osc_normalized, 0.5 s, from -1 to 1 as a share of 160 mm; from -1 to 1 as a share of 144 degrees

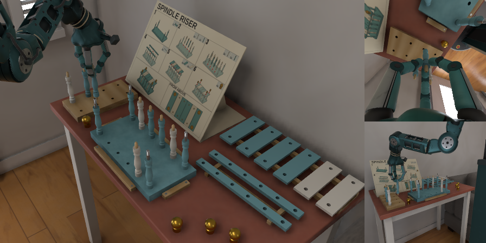R 372 292 156, 0 0 -100, -100 -8 0, 13, tips 0 -14 152, 15 8 152, -12 7 152. Base. Camera 114 -722 763, 38 69 -62, 88 -48 1

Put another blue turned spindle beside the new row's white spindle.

[-0.037, -0.574, 0.058, 0.001, -0.001, -0.114, 0.99, 0.000, 0.000, 0.000, 0.000, 0.000, 0.000, 0.000, 0.000, 0.000, 0.000, 0.000, 0.000]
